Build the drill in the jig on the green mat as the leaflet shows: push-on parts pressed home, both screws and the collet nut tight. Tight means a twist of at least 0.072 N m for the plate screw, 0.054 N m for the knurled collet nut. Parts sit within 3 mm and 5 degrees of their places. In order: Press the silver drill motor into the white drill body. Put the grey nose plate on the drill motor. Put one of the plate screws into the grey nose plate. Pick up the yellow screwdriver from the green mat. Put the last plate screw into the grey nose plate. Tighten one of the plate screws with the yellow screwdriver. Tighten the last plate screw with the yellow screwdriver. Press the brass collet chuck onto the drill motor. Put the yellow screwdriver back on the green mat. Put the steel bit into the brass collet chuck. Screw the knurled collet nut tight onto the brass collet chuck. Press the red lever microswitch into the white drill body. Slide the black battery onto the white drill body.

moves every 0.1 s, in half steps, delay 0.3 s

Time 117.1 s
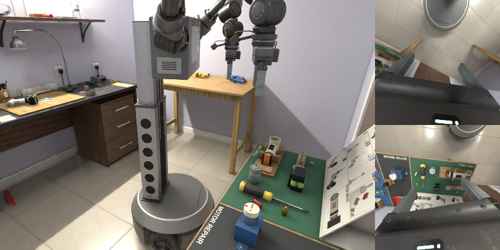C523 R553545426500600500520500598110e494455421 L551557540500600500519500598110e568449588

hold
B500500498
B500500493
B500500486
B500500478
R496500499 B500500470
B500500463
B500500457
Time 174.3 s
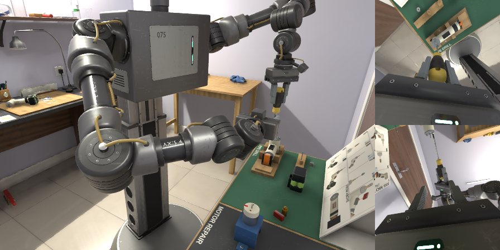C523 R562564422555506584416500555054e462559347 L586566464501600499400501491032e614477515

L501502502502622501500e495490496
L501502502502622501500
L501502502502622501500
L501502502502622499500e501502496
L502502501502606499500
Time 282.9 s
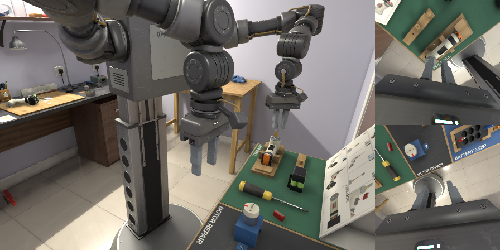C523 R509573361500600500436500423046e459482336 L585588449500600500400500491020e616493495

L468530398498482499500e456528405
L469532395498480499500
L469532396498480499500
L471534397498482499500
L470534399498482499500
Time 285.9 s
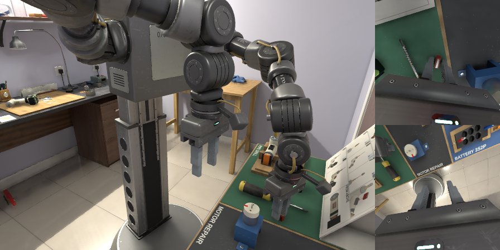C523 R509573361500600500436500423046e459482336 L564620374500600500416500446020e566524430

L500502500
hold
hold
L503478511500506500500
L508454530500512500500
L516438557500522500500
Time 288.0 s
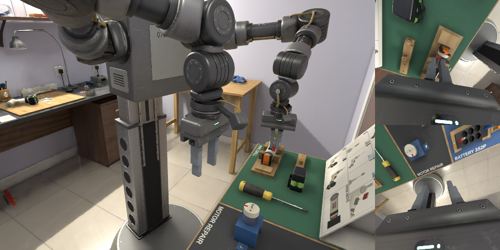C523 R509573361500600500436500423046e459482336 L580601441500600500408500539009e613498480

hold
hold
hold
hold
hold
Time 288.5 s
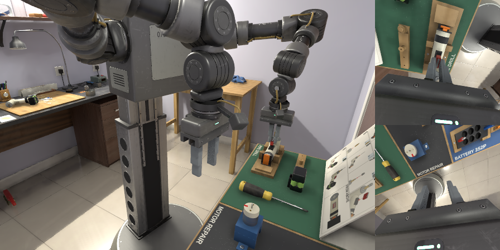C523 R509573361500600500436500423046e459482336 L582602451500600500414500551009e616498489

hold
hold
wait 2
L500510500
L499518498501502498500
L499520498
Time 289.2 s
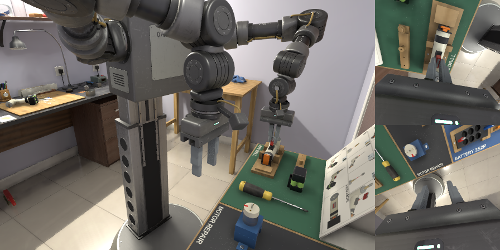C523 R509573361500600500436500423046e459482336 L582602451500600500414500551009e616498489

L499514498
L500508500
L500506500
hold
hold
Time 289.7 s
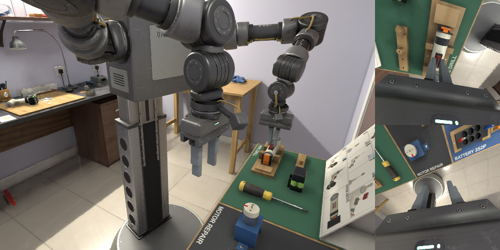C523 R509573361500600500436500423046e459482336 L582605450501600500414500552009e615501487

hold
L500500500500500500500
hold
hold
L500510500
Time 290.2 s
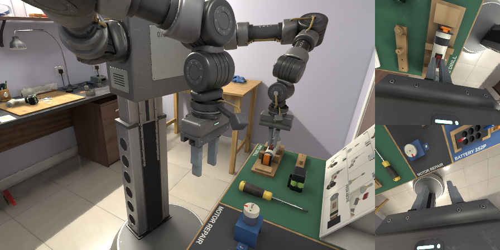C523 R509573361500600500436500423046e459482336 L582606450500600500414500552009e615502488

L500520500
hold
L500522500
hold
hold
hold
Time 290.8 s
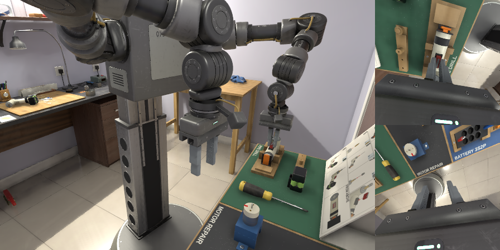C523 R509573362500600500436500423046e459482336 L582606450501600500414501552009e616502488

L500510500
L500502500502500501513
L500500500
L500500500500500500500
hold
hold
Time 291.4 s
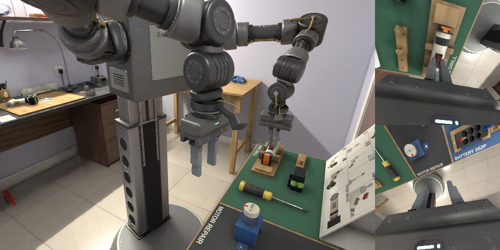C523 R509573361500600500436500423046e459482336 L582606450500600501414500552016e616502488

hold
hold
L500488500
L500478500500500500485
L500480500
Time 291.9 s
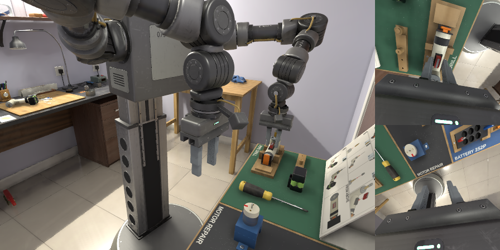C523 R509573361500600500436500423046e459482336 L582606450500600500414500552022e616502488

hold
hold
L500502500
L500510500
L500518500
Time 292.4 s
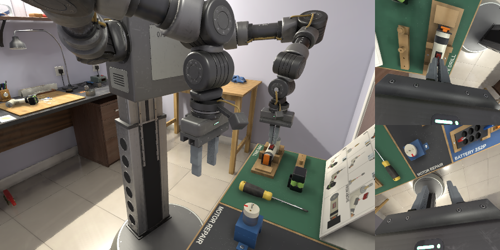C523 R509573361500600500436500423046e459482336 L582603450500600500414500552004e615500488

L499524502
L499530502
L499532502
hold
hold
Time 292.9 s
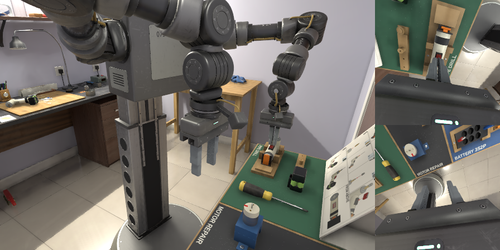C523 R509573362500600500436500423046e459482336 L582604450501600500414501552004e616501488

hold
hold
L500510500501498502540
L500490492501490502540e497484495
L505478464501462502540e489478476
L510474434500432500540e486480462
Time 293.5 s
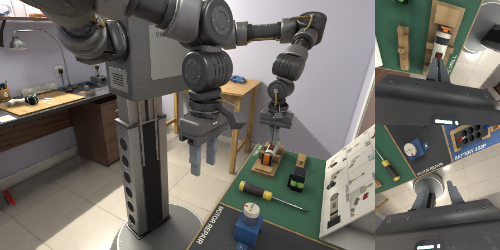C523 R509573362500600500436500423046e459482336 L582604450501600500414501552004e616501488

L510484413500412500540e482496449
L511496407500404500536e477508439
L515504402500400500500
L517506403498400499500
L514506404498400499500
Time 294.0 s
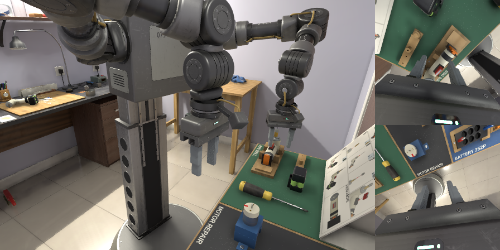C523 R509573361500600500436500423046e458482336 L584600437500600501400500506060e613498481

L513506410500404500500
L509508423500420500500
L507512442499440498500
L505510468499466498500
hold
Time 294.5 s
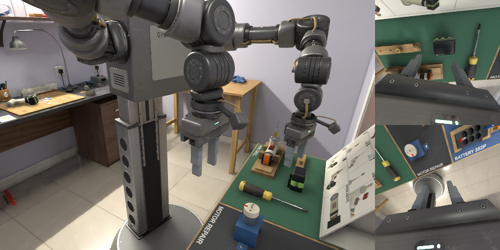C523 R509573361500600500436500423046e459482336 L588601413499600501430500429074e606504466

hold
L499500502
hold
hold
hold
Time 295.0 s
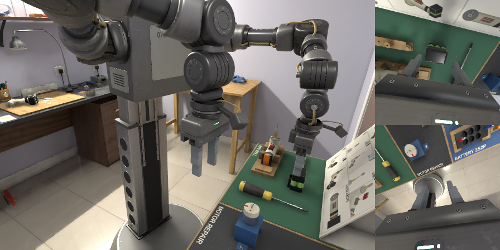C523 R509573361500600500436500423046e459482336 L589603408500600500446500416074e603507460

hold
L510500503500498500500
L516500503500496500500
L514500502500496500500
hold
hold
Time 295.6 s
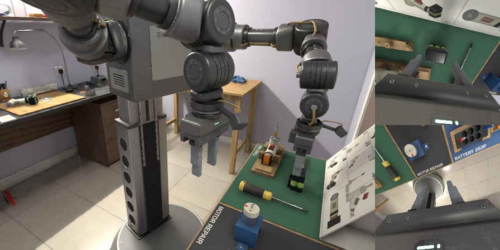C523 R509573361500600500436500423046e459482336 L589603408500600500446500416074e603507461

hold
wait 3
L500516500
L500530500
L500536500
L500528500
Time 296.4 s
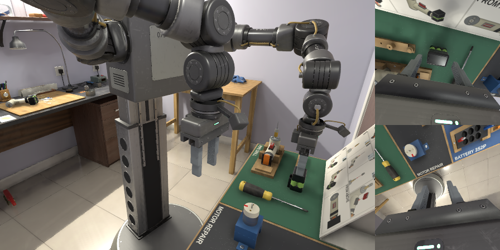C523 R509573361500600500436500423046e459482336 L591603408500600500448500415074e604507461

L500518500
hold
hold
L499498502500500500460
L500500500500500500460
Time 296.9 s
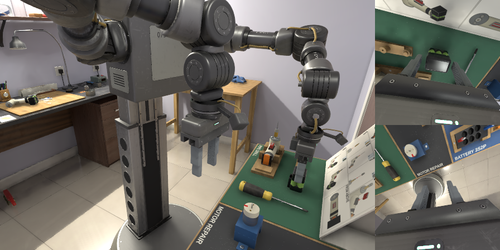C523 R509573361500600500436500423046e459482336 L591610408500600500448500415074e603512460

L500502500500500500460
L500502500500500500460
L500500500500500500460
L499500502500500500490
L499500502500500500490
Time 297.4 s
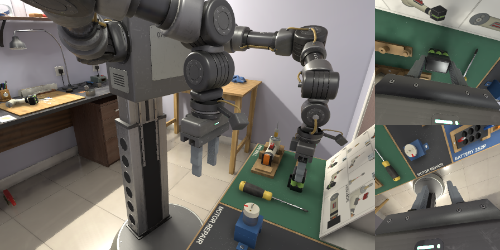C523 R509573361500600500436500423046e459482336 L591610408500600500448500415056e603512460

L499500502500500500490
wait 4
L490480512500480500500e506484508
L478460523500456500500
L466440536500424500500
Re499500502 L454436549500404500500e518462531
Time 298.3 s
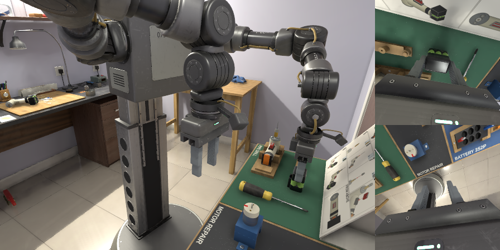C523 R509573361500600500436500423046e459482336 L591610408500600500448500414055e603512460

L448434553500392500500e513444527
L447440557501388502500e508440523
L448454555501386502500e503444518
L448474555501390502500e502464513
L454494549502406501500e501490504
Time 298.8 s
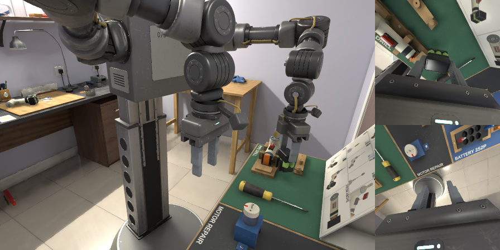C523 R509573361500600500436500423046e459482336 L581596419501600500520499402055e607504467

L466504538502428501500e503508503
L481506521500456500500e500508500
hold
hold
hold
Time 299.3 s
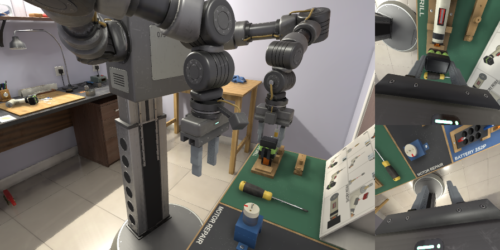C523 R509573361500600500436500423046e459481336 L570592430500600500583500445055e608498470

L498498499
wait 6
L500508500
L501518498500502500500
L500526500
L500528500
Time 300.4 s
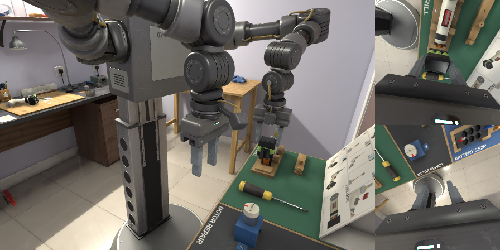C523 R509573361500600500436500423046e459481336 L570593430500600500585500448055e608498470

L500532500
L500536500
L500530500
L500522500
L498512499
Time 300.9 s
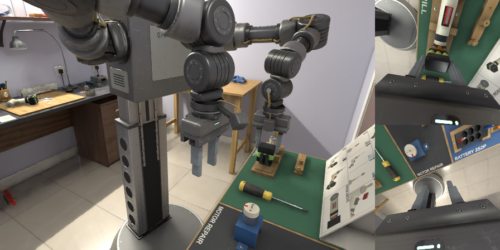C523 R509573361500600500436500423046e459481336 L570599430500600500585500447055e608503469

L498506501
hold
hold
L500508500
L500516500
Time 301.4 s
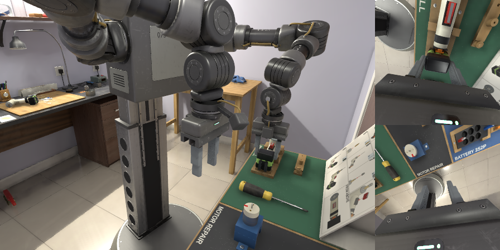C523 R509573361500600500436500423046e459481336 L570605430500600500585500447055e608508468

L500518500
hold
L501518502
hold
hold
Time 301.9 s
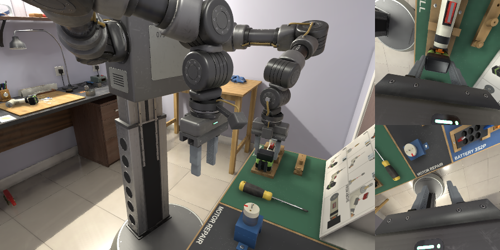C523 R509573361500600500436500423046e459481336 L570605430500600501585500447056e607508467

L501508502
L501502502498500501514
L501500502
L501500502500500500500
hold
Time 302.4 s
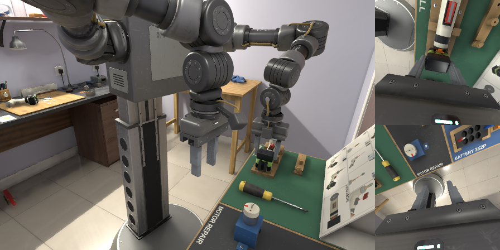C523 R509573361500600500436500423046e459482336 L570605430500600500585500447055e607508468

hold
hold
hold
hold
L500488500
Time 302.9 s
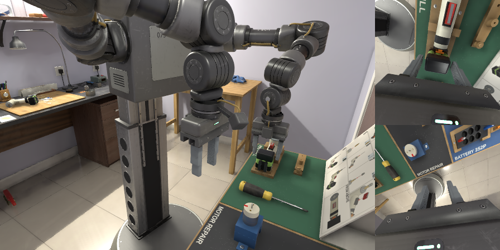C523 R509573361500600500436500423046e459481336 L570605430500600500585500447069e608508468

L500476500
L500468500
L500472500
L500482500
hold
hold
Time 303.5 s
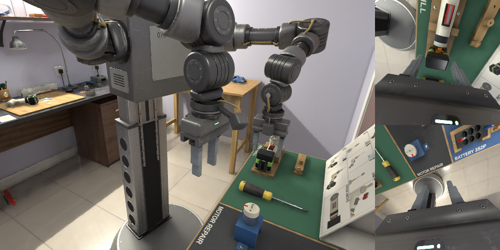C523 R509573361500600500436500423046e459481336 L570601430500600500585500447069e608506469

L500500500500500500461
hold
hold
hold
hold
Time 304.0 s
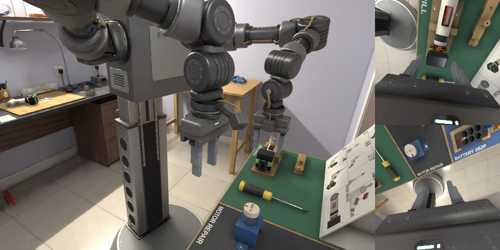C523 R509573361500600500436500423046e459481336 L570599430500600500585500447065e608504469

hold
L500502500e499492498
L500510500e497498495
L500518500e497510495
L500524500
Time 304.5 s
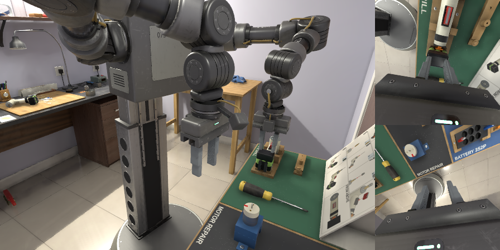C523 R509573361500600500436500423046e459481336 L570599430500600500585500447030e608504469

L500530500
L500532500
hold
hold
hold
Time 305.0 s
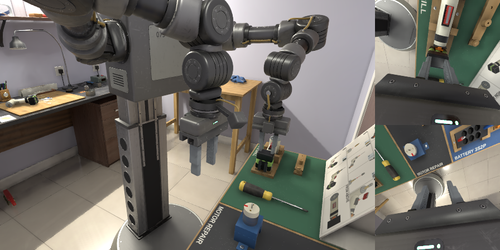C523 R509573362500600500436500423046e459481336 L570600430500600501585500447030e608504468

hold
L500522500
L500512500
L500500500
L500492500498500501540
L500490500498500501540
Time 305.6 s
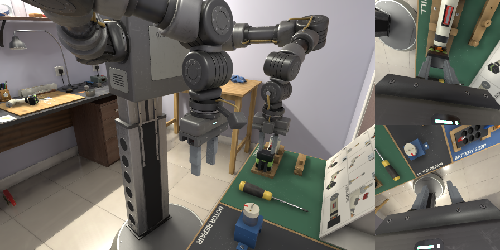C523 R509573362500600500436500423046e459482336 L570600430501600501585500447030e607504468

L498494501499500502539
L498498501500500500500
L500500500
hold
hold
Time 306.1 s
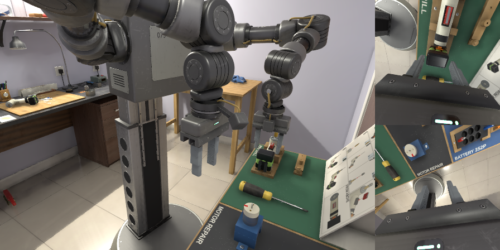C523 R509573361500600500436500423046e458481336 L570599430500600500585501447069e608503469

hold
L500512500
L501526498500498500500
L499532498
L501526498
L500514500
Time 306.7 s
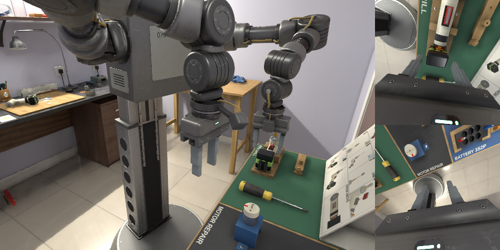C523 R509573361500600500436500423046e459481336 L570600430500600500585500447072e608504468

hold
hold
L500500500498500499460
L501502498498500499460
L500502500500500500460
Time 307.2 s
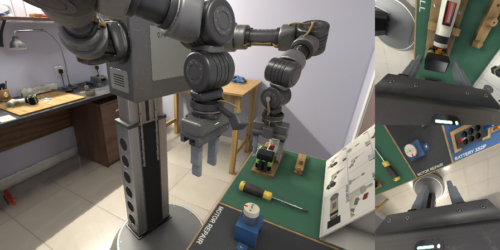C523 R509573361500600500436500423046e459481336 L570605430500600500585500448072e608508468

L500500500500500500460
L500500500500500500490
L500500500500500500490
L500500500500500500490
hold
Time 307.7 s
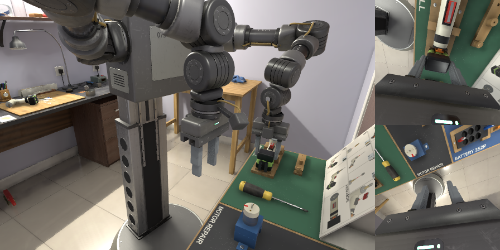C523 R509573361500600500436500423046e459481336 L570605430500600500585500448055e608508468

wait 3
L500474500
L500448500500502500500
L498430499500518500500
L498432501500540500500e494442505
L499454502500572500500e493452502
L500480500500596500500
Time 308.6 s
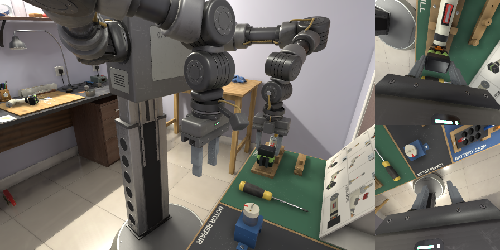C523 R509573361500600500436500423046e459481336 L570599430500600500585500447055e608505469

L500496500500610500500
L500498500500612500500
L499498502500612500500
L499498502500612500500e495486496
L499498502500610500500
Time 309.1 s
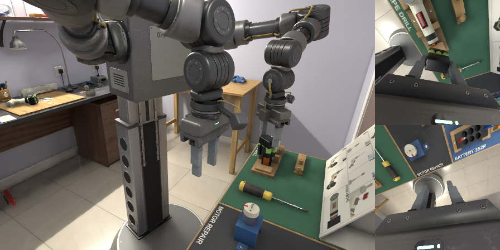C523 R509573361500600500436500423046e459481336 L570591430500600500528500404055e607496469

L500498500500614500500
L498498499500614500500
L500498500498612499500e493484496
L500498500498612499500
L500498500500612500500
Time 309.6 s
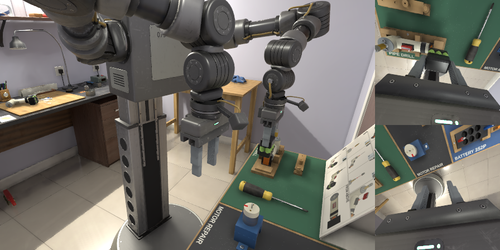C523 R509573361500600500436500423046e459481336 L570591430500600500437500423055e607493469

L499500502500612500500
L499502502500610500500
L499504502500596500500e494492494
L500506500500576500500
L500502500500544500500
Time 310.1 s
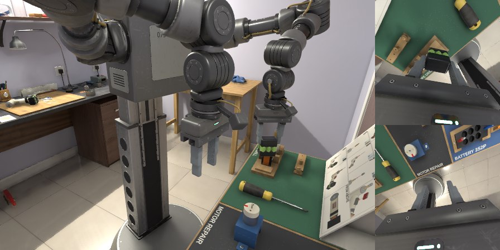C523 R509573361500600500436500423046e459481336 L570591430500600500400500499055e605491468

hold
hold
L500498500500500500500
hold
hold
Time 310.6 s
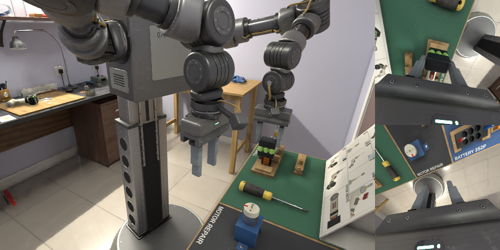C523 R509573361500600500436500423046e459481336 L570593430500600500414500551055e605490467

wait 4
L498510501
L498520501
L499526502
L502526501
L500534500
L498538499
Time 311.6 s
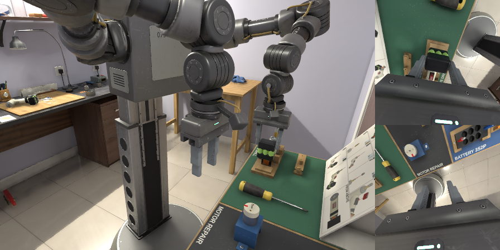C523 R509573361500600500436500423046e459481336 L570595430500600500414500551055e605492467

L498532499
L500520500
L500510500
L499506502
hold
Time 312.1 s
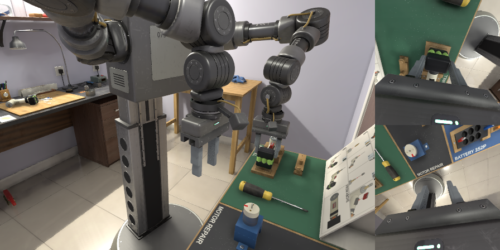C523 R509573361500600500436500423046e459481336 L570603430500600500414500551055e605499465

hold
hold
L500514500498500501500
L500522500
L499522502
L501522502
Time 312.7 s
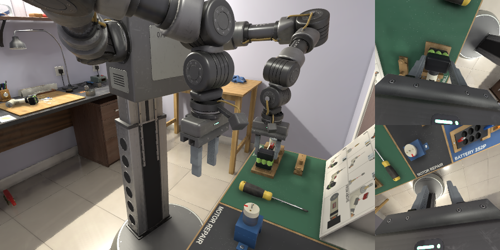C523 R509573361500600500436500423046e459481336 L570605430500600501414500551055e605500464

hold
hold
L501510502
L501504502498500501515
L501502502
hold
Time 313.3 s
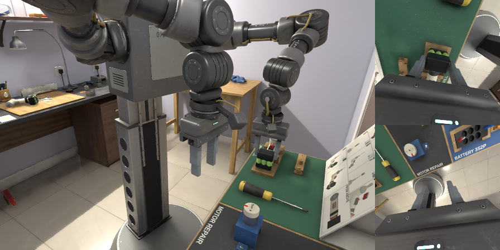C523 R509573361500600500436500423046e459482336 L570605430500600501414500551055e605501464

L499500502
hold
hold
L500500500
hold
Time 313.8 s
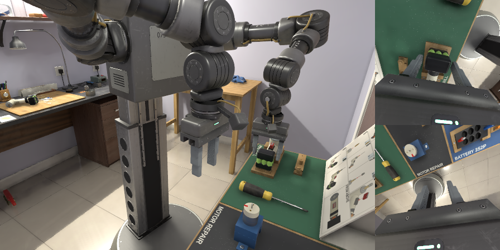C523 R509573361500600500436500423046e459481336 L570605430500600500414500551070e605501465

hold
L500488500
L500476500
L500470500
L500474500
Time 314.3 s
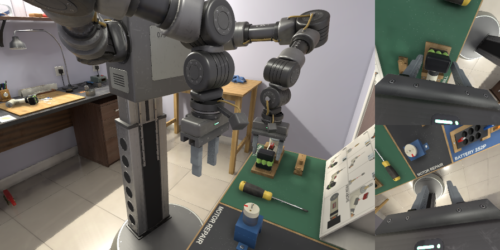C523 R509573361500600500436500423046e459481336 L570605430500600500414500551070e606501465

L500482500
hold
hold
L500500500500500500460
hold
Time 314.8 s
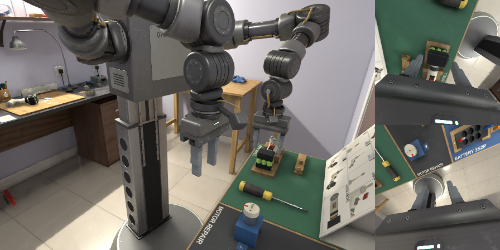C523 R509573361500600500436500423046e459481336 L570599430500600500414500552070e606496466

hold
hold
hold
hold
L500502500e497494497
